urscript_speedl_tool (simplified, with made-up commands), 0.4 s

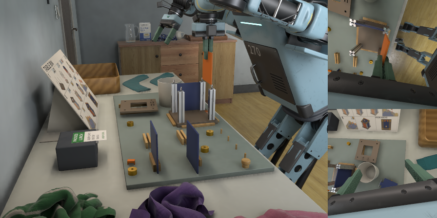R -16 158 1441, -49 83 -27, -47 0 88, 110. L 159 189 1160, 0 100 0, 98 0 19, 3. Base. Camera 449, -1 32 95, 100 2 0

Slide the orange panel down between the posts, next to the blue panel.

right: speedl(in_tool([0.000, 0.000, 0.000, 0.00, 0.00, 0.00]), a=5)
right: rq_move(0)
left: speedl(in_tool([-0.001, -0.001, 0.086, 0.02, 0.02, 0.00]), a=5)
left: rq_move(254)
set_base([0.000, 0.000, 0.000])
